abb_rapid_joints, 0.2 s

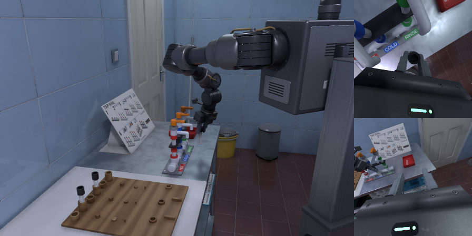R joints 81 54 -123 105 20 -7 -104, 605 -215 293, 66 67 -35, 71 -70 0, 48. L joints 83 20 -118 95 -59 -30 -5, 559 182 145, 35 7 -93, 20 -98 0, 25. Torso joints 929. Camera -646 788 682, 88 -35 -33, -37 -93 -1
T_ROB_R: MoveAbsJ [80.7,54.1,-123.4,105.4,19.8,-7.3,-104.0], vmax, fine, tool0;
T_ROB_R: g_MoveTo 47.8;
T_ROB_L: MoveAbsJ [82.7,20.0,-117.6,94.8,-58.7,-30.1,-4.9], vmax, fine, tool0;
T_ROB_L: g_MoveTo 25.1;
Set_torso [929.0];

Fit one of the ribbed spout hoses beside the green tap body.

T_ROB_R: MoveAbsJ [80.6,54.2,-123.4,105.4,19.8,-7.2,-104.0], vmax, fine, tool0;
T_ROB_L: MoveAbsJ [82.6,19.6,-117.5,90.1,-56.3,-27.8,-10.3], vmax, fine, tool0;
T_ROB_L: g_MoveTo 0.0;
